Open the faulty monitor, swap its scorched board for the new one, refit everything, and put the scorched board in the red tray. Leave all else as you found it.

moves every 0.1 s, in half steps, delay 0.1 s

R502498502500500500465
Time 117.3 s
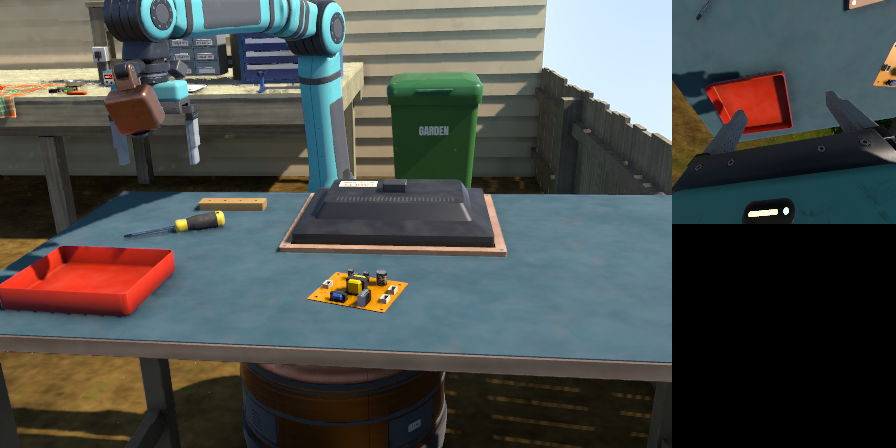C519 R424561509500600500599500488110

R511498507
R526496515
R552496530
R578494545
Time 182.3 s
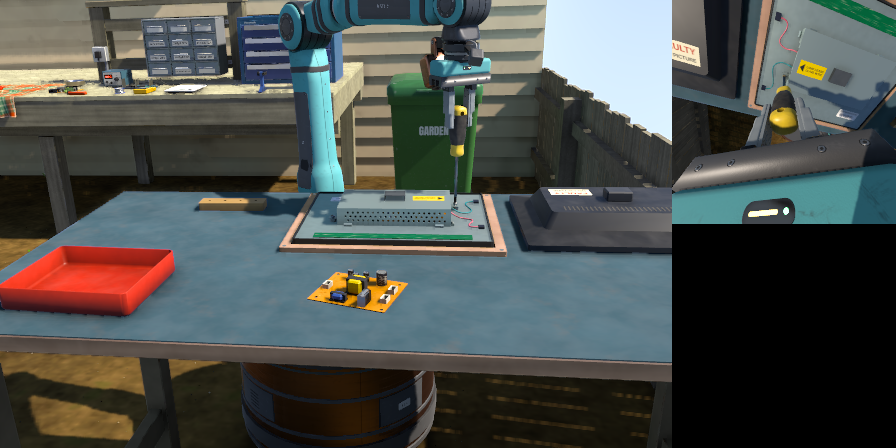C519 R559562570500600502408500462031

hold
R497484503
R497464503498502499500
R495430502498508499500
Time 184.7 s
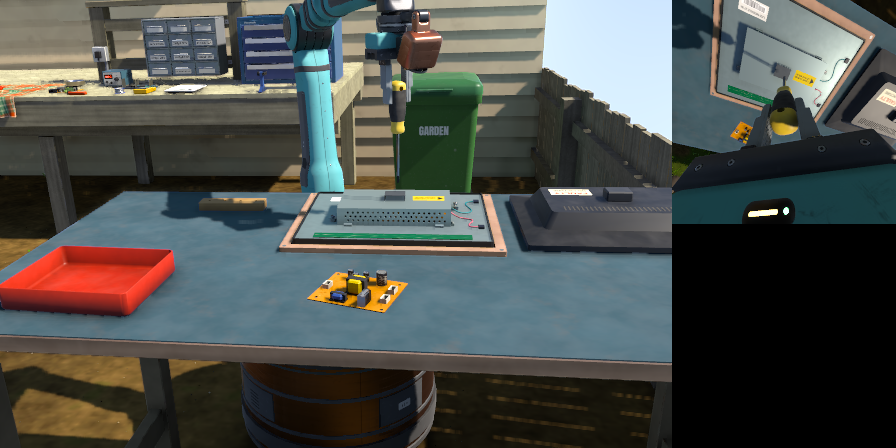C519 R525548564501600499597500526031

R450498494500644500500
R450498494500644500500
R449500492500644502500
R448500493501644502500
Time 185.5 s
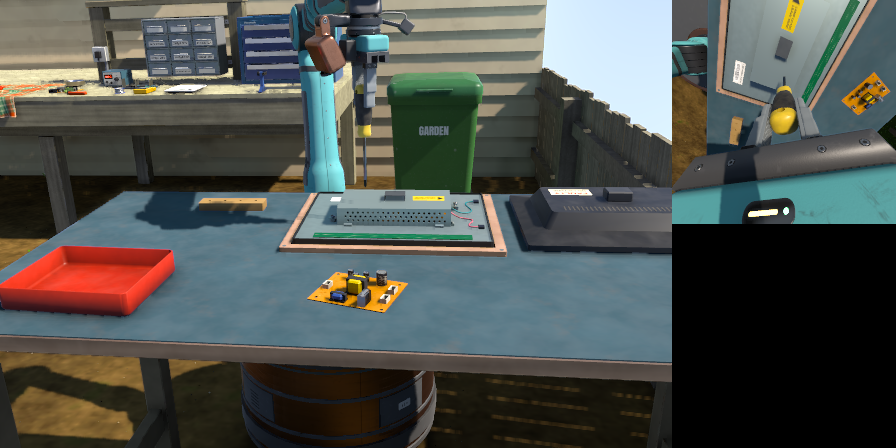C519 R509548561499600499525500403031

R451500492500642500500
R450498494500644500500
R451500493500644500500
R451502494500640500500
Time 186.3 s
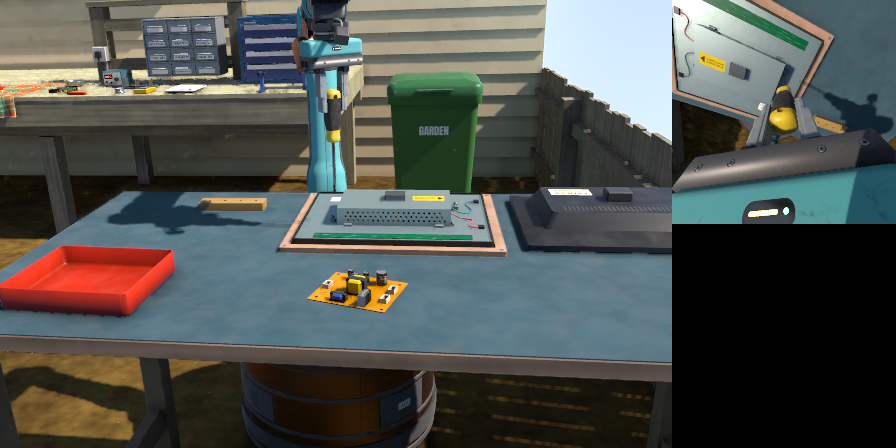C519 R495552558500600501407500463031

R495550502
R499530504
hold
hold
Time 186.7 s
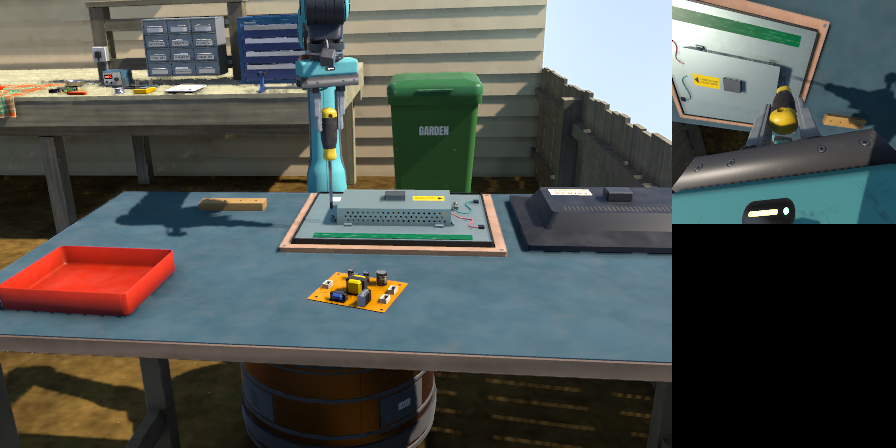C519 R494560558500600501404500473031

hold
hold
R500504500
R502508501
R502512501
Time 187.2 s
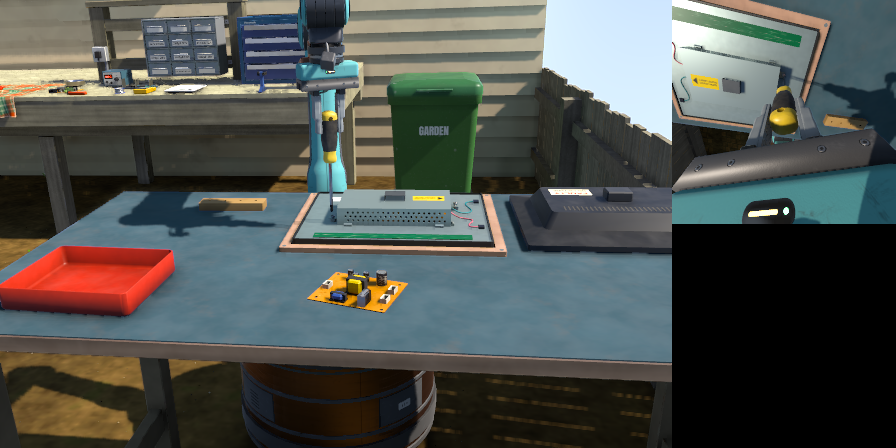C519 R494561558500600501404500473031

R501512502
R499510502
R499508502500494500500
R499506502500456500500
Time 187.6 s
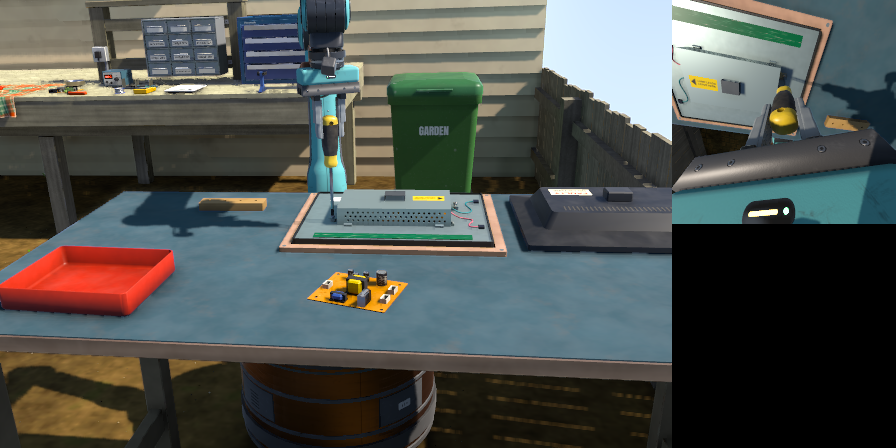C519 R494562558500600501404501472031

R499506502500410500500
R501506503499374502500
R501506503499356502500
R500506503499350502500
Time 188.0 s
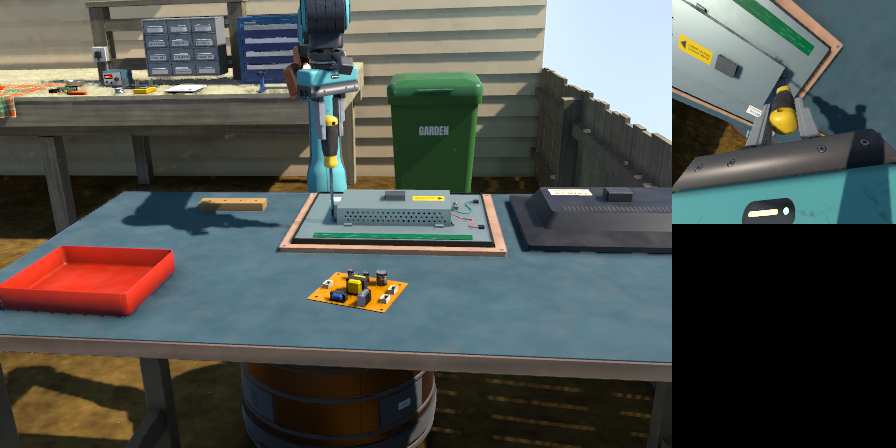C519 R494562558500600501433501426031

R500506503500348500500
R500506504500346500500
R499506504498346501500
R498504504498346500500
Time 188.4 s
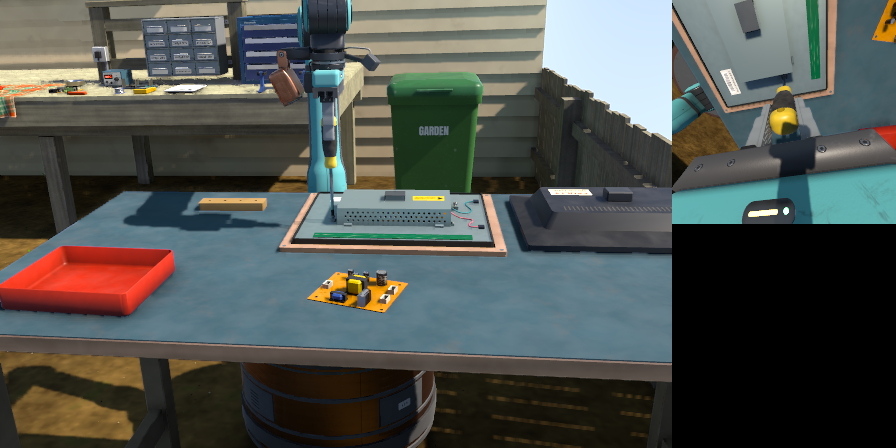C519 R494563559499600501510501400031

R500504504498348500500
R499504502499350502500
R498504503499352502500
R497504503500352500500
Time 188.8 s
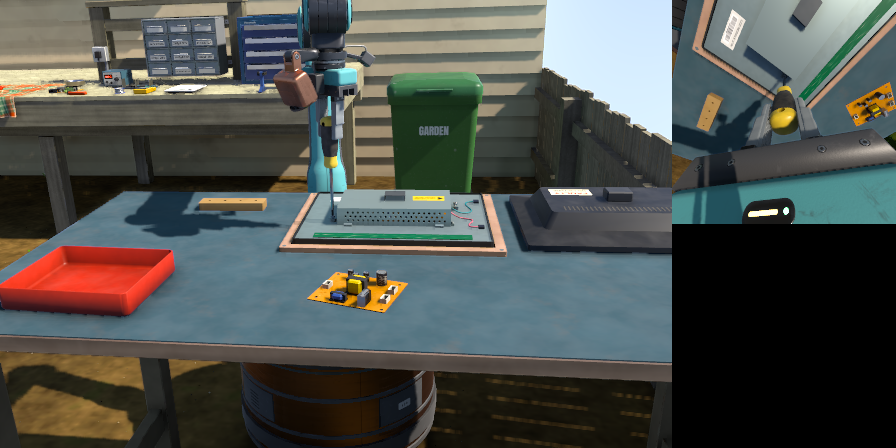C519 R494563559499600499580501439031

R497504502500354500500
R496504502500354500500
R498504500500354500500
R498504502500354500500
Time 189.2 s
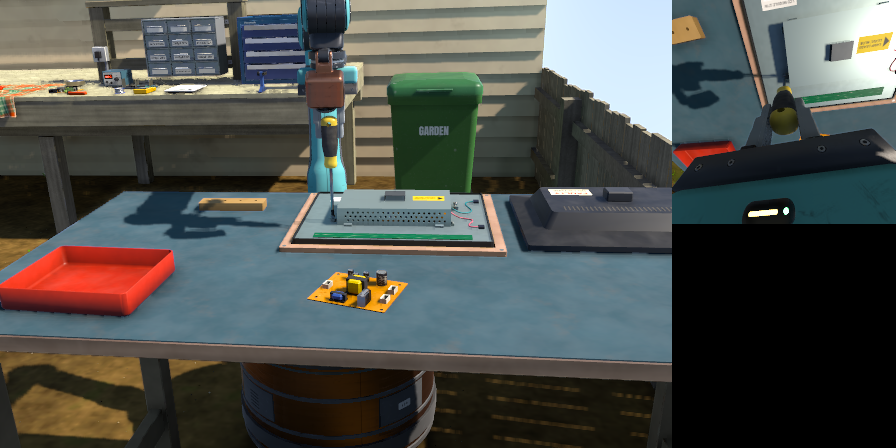C519 R494563559500600499599500515031

R498504502500354500500
R497504501500354500500
R497504501500354500500
R500504500500354500500
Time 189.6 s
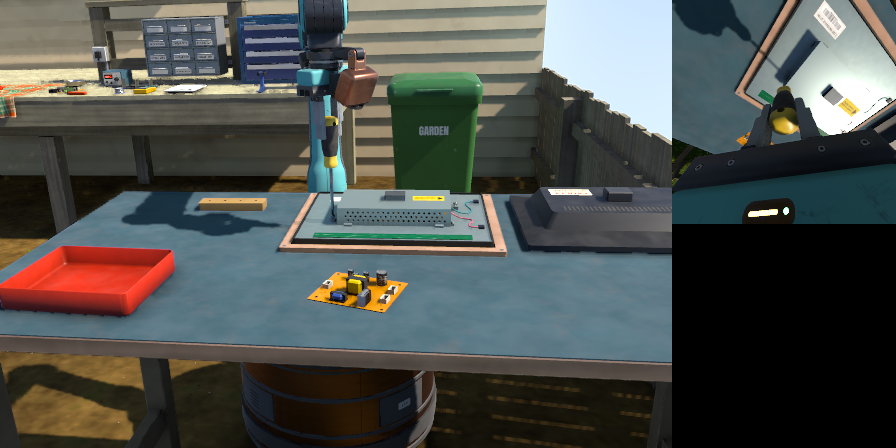C519 R494563559501600499559500581031

R500504500500352500500
R500504500500350500500
R500504500500348500500
R500504500500346500500
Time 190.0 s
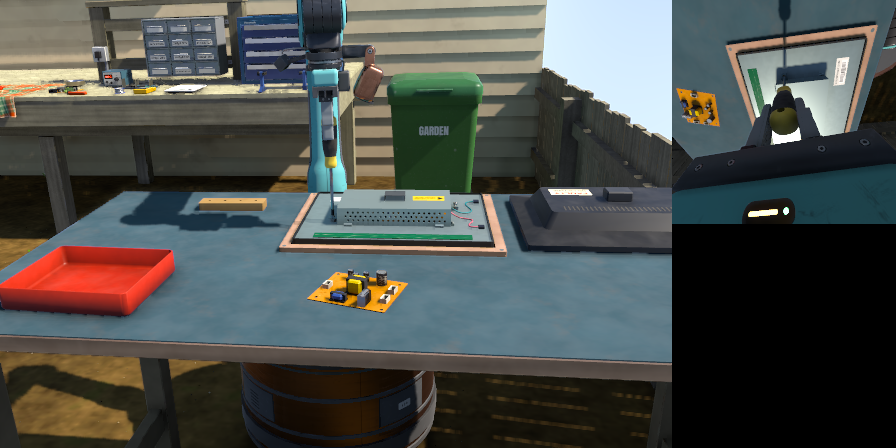C519 R494563559502600500482501598031

R500504500500346500500
R502504501499346502500
R502504501499348502500
R503504500500372503500
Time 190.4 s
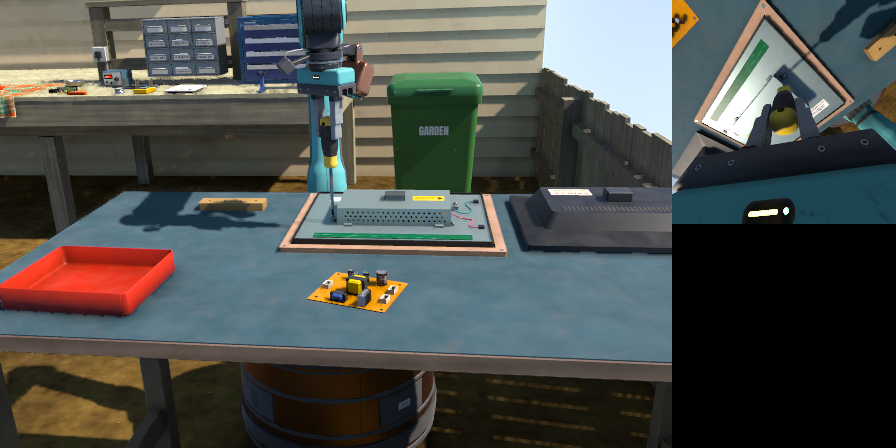C519 R494563558502600501415501552031

R500504500501416502500
R500504500
hold
hold
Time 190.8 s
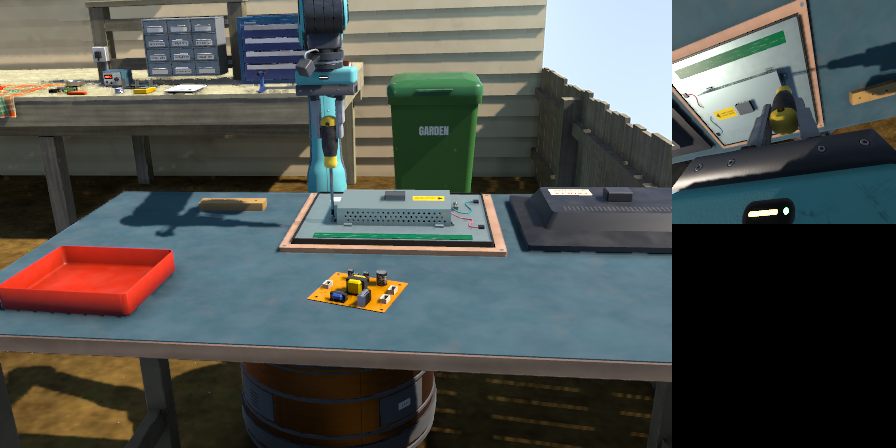C519 R494563558501600502402501519031

hold
hold
R498496502500508500500
R498488502500522500500
R498486502500558502500
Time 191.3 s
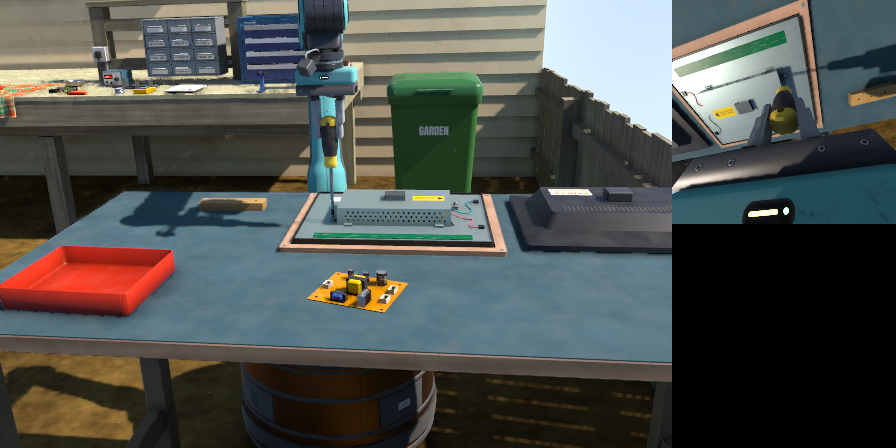C519 R494563558501600502402501520031

R499488504498596502500
R499492504498624501500
R499496503498638501500
R500496503499642498500
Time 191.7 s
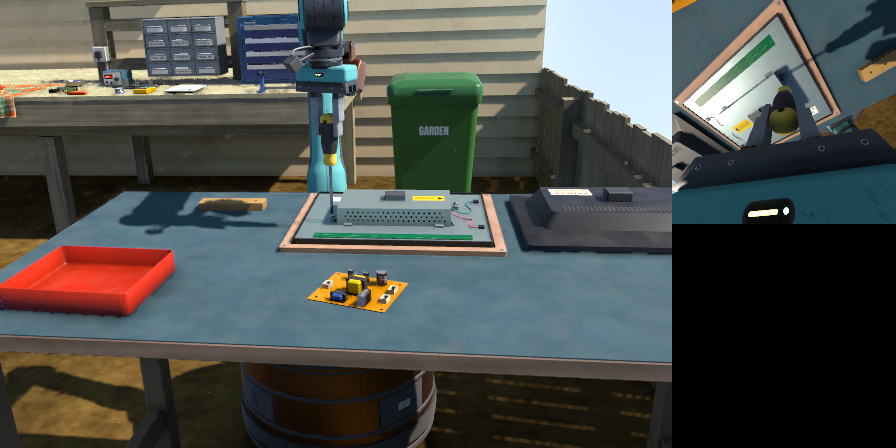C519 R494561558501600501424500565031

R500498503500644500500
R500498504498644499500
R500498504498644499500
R499498504498644500500
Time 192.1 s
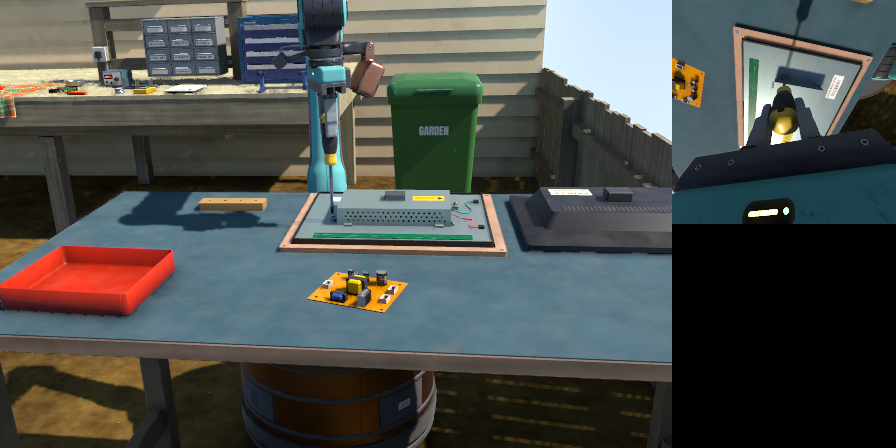C519 R494561558501600500493500600031

R500498504500644500500
R501498504500646500500
R502498504500646500500
R502498503499646498500
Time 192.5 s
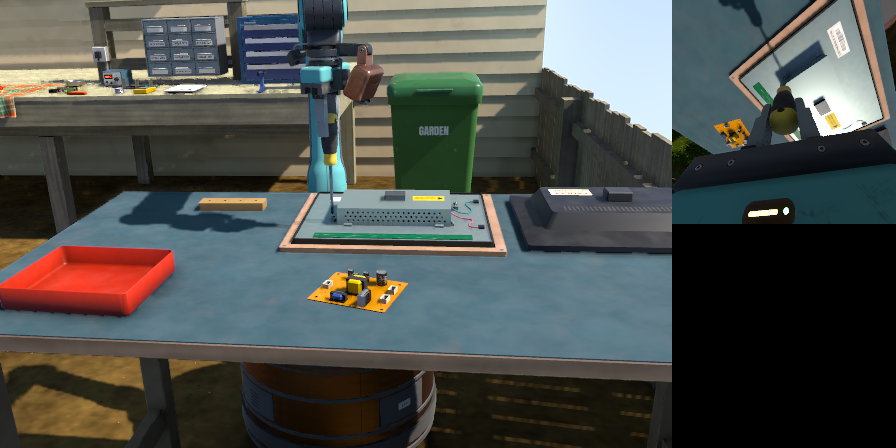C519 R494561559501600499566500575031

R502498504499644499500
R501498503500644500500
R501496503499644502500
R502496502500646502500
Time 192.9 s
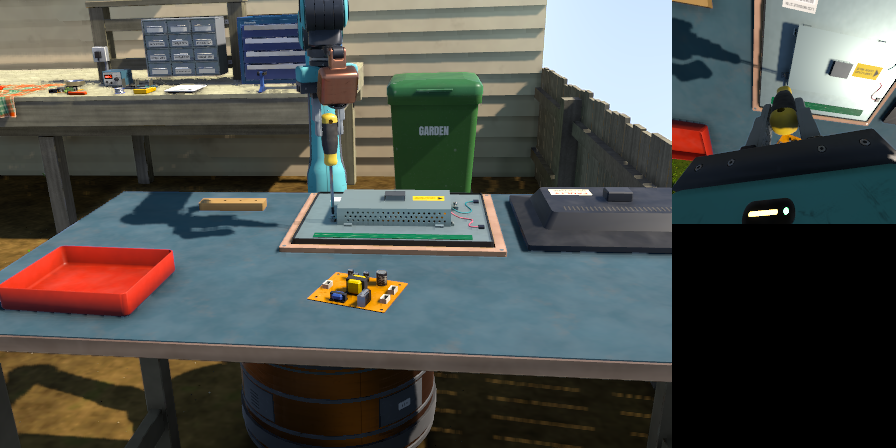C519 R494561559500600499600500506031

R502498502500646502500
R502498501500646500500
R502498499500646500500
R502498499500644500500
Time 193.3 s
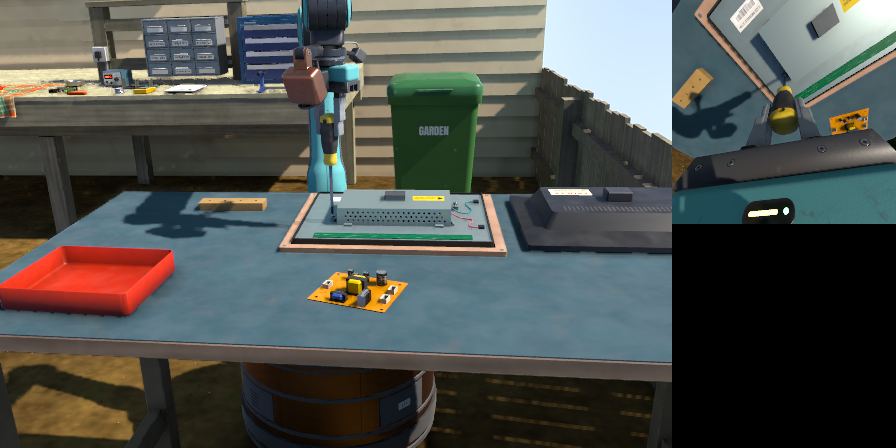C519 R494561559499600499574500432031

R500498500500644500500
R500498500500644500500
R499498502500638500500
R500504502500594500500
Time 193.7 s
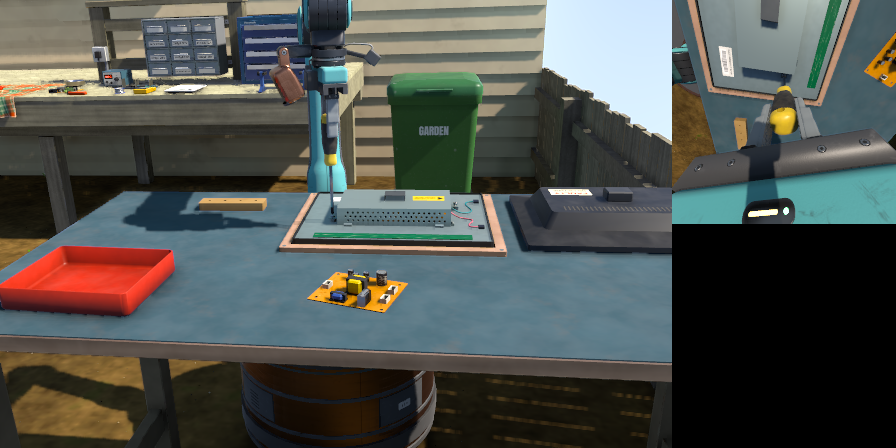C519 R494561559499600500503500400031

R500508502500538500500
R500510502500466500500
R500506502500412500500
R501502504500378502500
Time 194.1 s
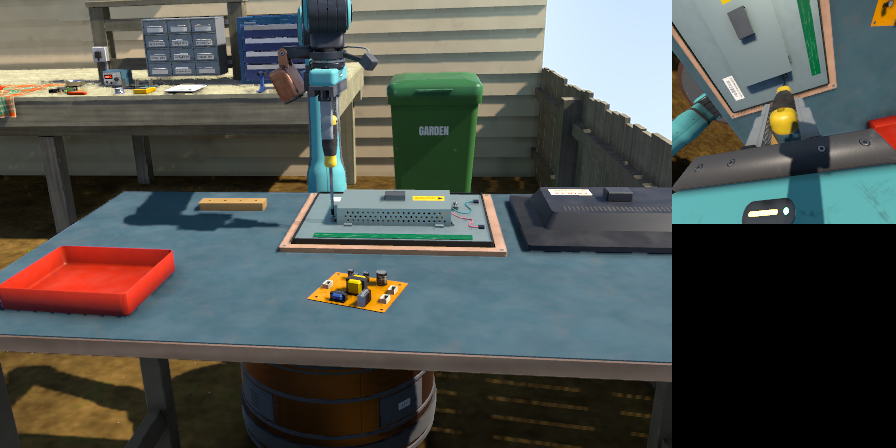C519 R494563559499600501486501401031

R500502504500362500500
R500502504500356500500
R497502503500354500500
R498502504500354500500
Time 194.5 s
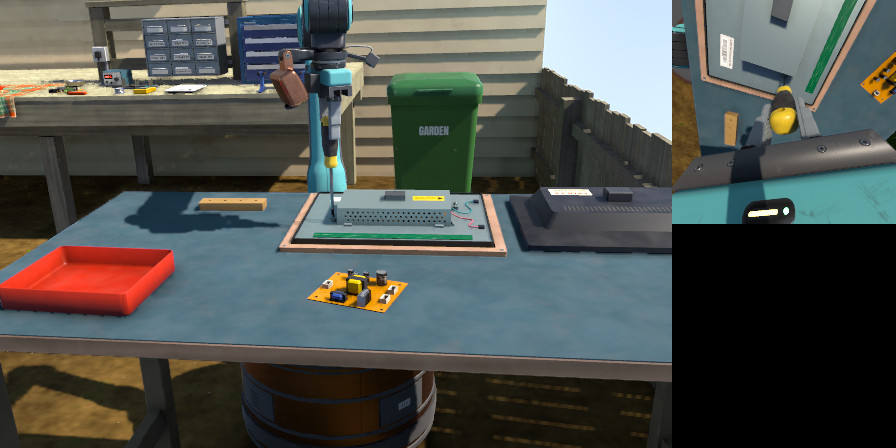C519 R494562559499600500556501417031

R497502503500354500500
R497502503500354500500
R496502502500354500500
R497502503500352500500
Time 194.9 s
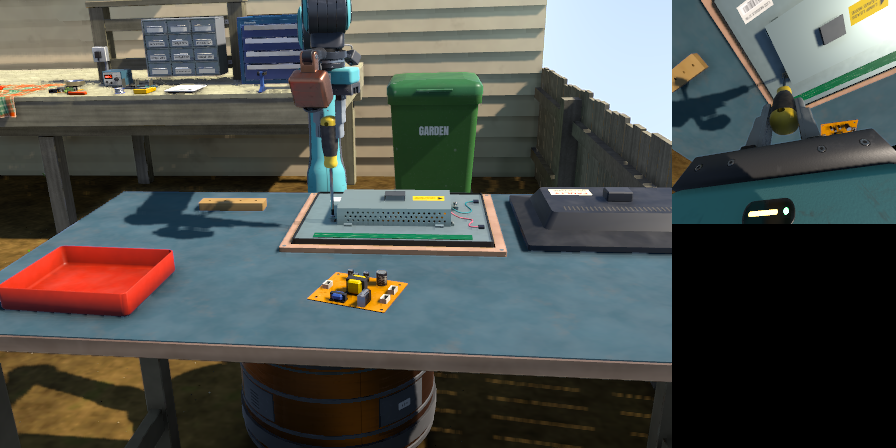C519 R494562559499600499598500482031

R498502502500352500500
R498502502500352500500
R497502501500354500500
R497502501500354500500
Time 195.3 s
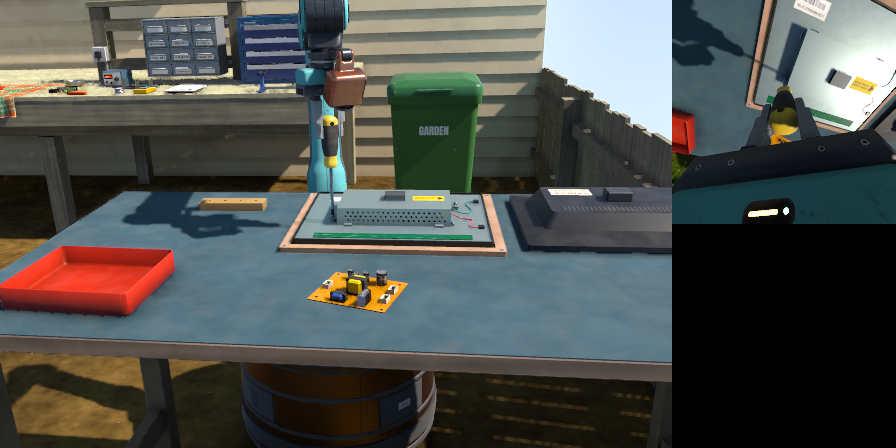C519 R494562559501600499582500558031

R499502502500354500500
R500502500500354500500
R500502500500354500500
R500502500500354500500
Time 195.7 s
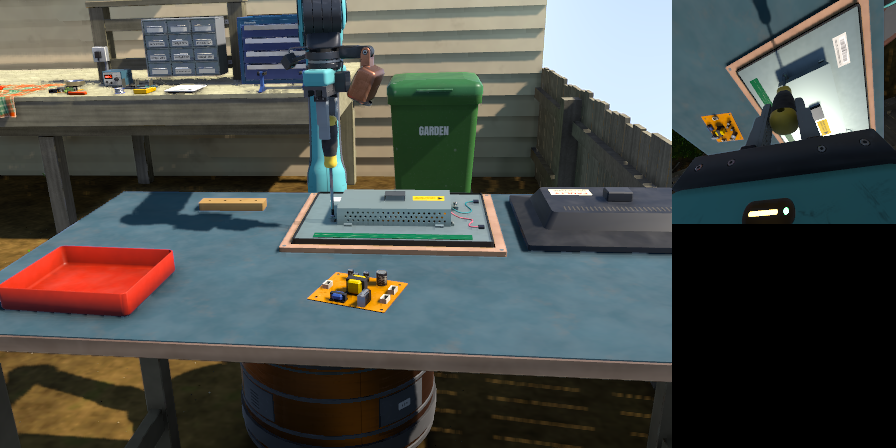C519 R494562559502600499516500599031

R500502500500352500500
R500502500500352502500
R502502501499352502500
R502502501499354502500
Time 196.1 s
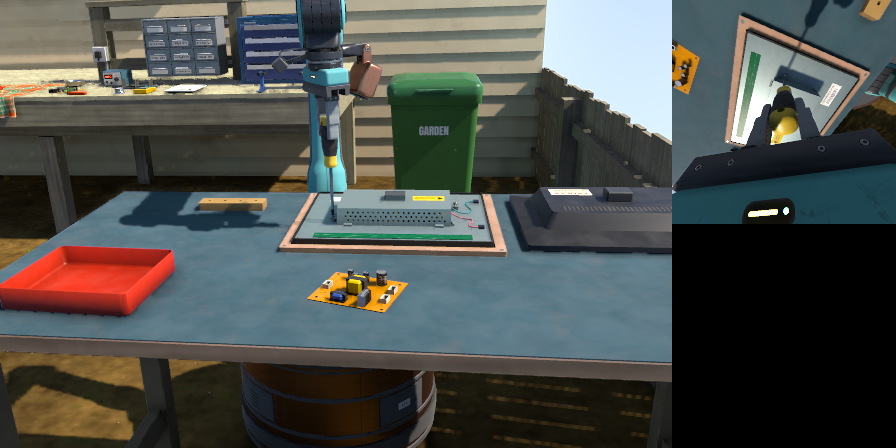C519 R494562558502600500440501580031

R501502501500360500500
R501502502501398502500
R501502502501440502500
R501502502
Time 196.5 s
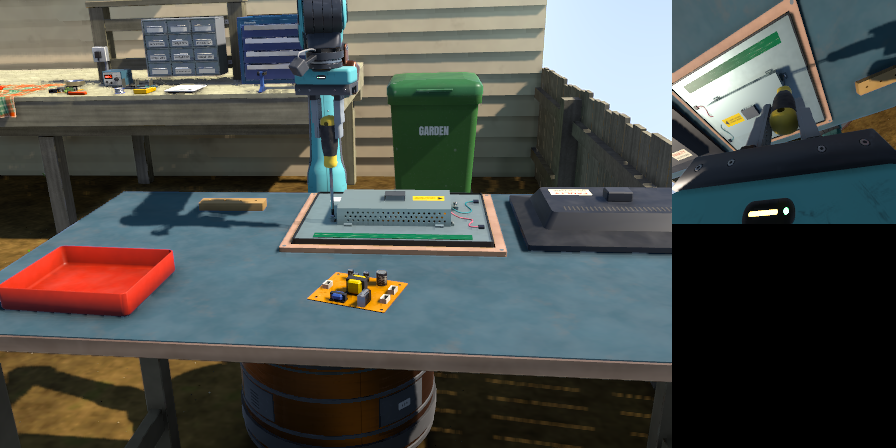C519 R494562558501600501403501525031

hold
hold
hold
R498494502500508500500
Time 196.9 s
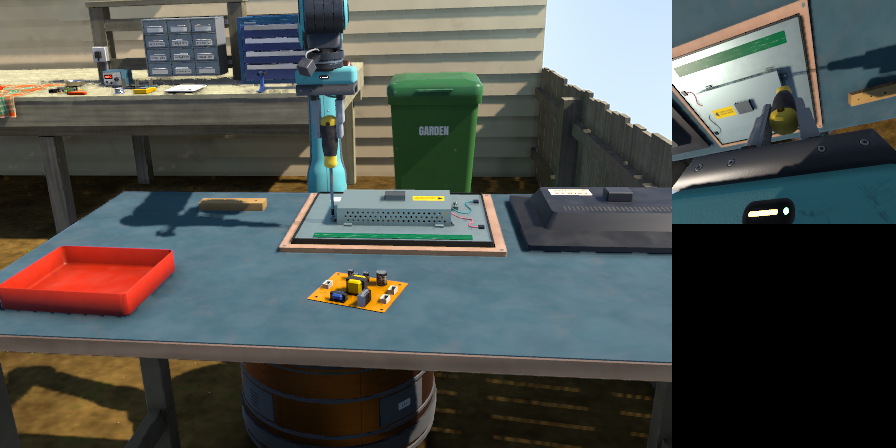C519 R494562558501600502402501518031

R498488502500522500500
R498486502500558502500
R499488504498596502500
R499492504498624501500
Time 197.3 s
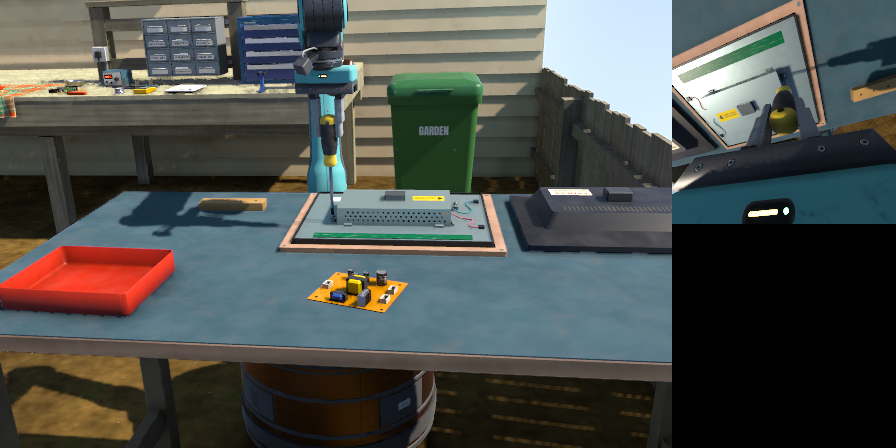C519 R494561558501600502406500535031

R499496503497638499500
R500498503499642498500
R500498503500644500500
R500498504500644500500
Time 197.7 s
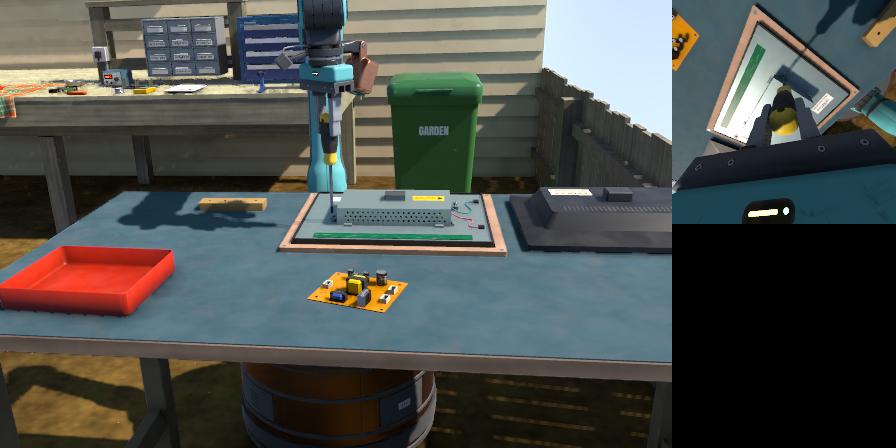C519 R494561558501600500455501589031

R500498504500644500500
R499498504498646500500
R500498504498646500500
R501498504498646500500
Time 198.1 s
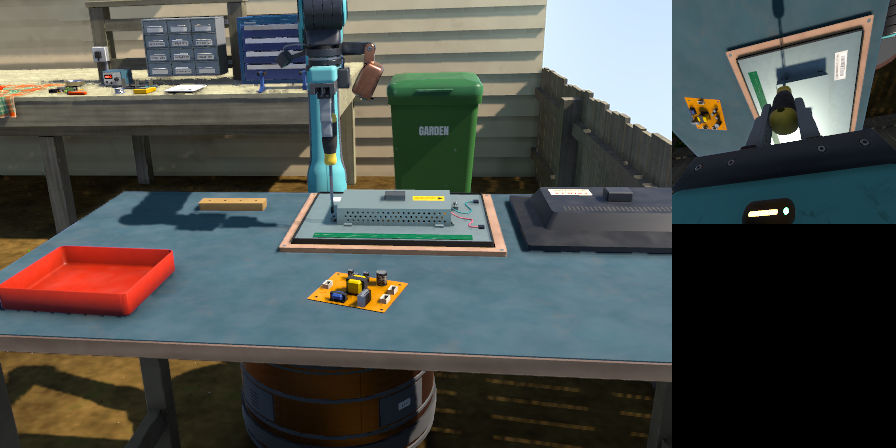C519 R494561559501600499532500595031

R502498504500644500500
R502498503499644498500
R502498504499644499500
R501496503500646500500
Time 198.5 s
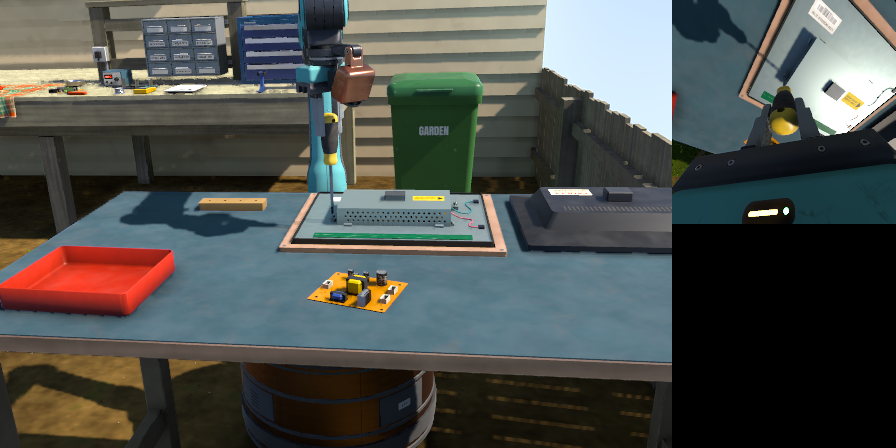C519 R494561559500600499590500544031

R501496503500646500500
R502498500500646500500
R502498502500646502500
R502498501500644502500
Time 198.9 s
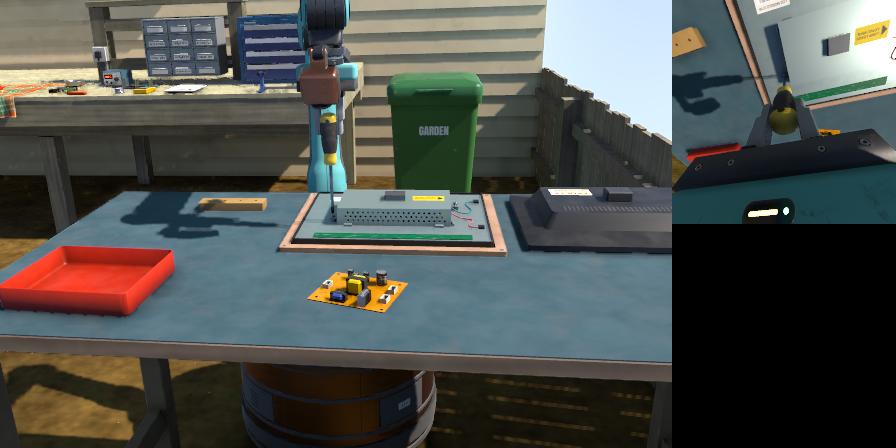C519 R494561559500600499594500466031

R501498502501644502500
R500498500500644500500
R500498500500646500500
R500498500500646500500
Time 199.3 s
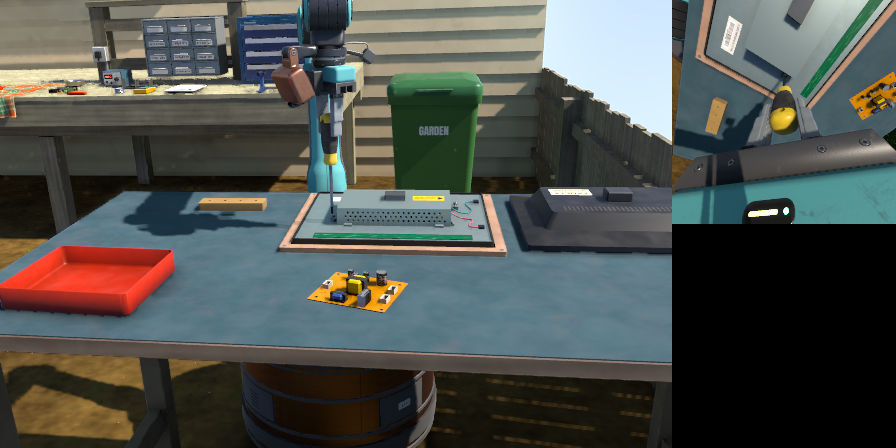C519 R494561559499600500542500409031

R500498500500638500500
R500504500500594500500
R500508502500536500500
R500510502500466500500
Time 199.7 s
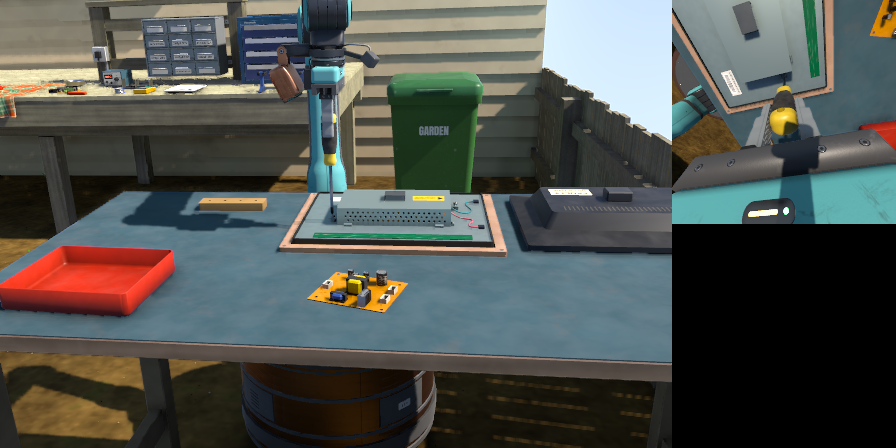C519 R494562558499600501476500403031

R501506504500412500500
R501502504498378500500
R500502504500362500500
R500502504500356500500
